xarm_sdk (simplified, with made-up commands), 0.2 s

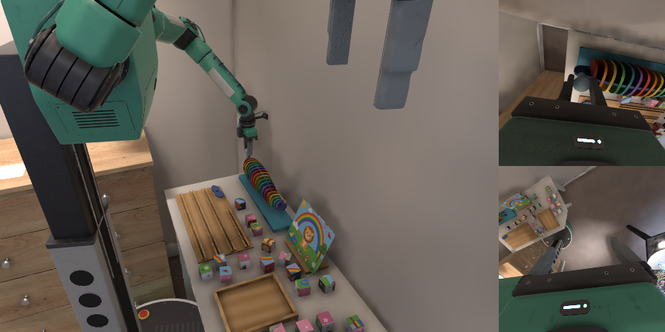R 419 -551 800, 0 0 -100, 0 -100 0, 110. L 422 512 143, 0 0 -100, 25 -97 0, 30. Base. Camera 292 -847 889, 8 85 -52, 99 -11 -2
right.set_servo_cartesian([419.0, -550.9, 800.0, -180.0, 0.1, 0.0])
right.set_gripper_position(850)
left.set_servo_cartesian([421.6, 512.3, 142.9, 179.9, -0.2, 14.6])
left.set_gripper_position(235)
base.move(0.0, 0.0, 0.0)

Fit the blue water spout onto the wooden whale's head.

right.set_servo_cartesian([420.2, -550.1, 800.1, -179.9, 0.2, 0.0])
left.set_servo_cartesian([421.1, 511.8, 139.8, 179.9, 0.0, 14.6])
left.set_gripper_position(0)
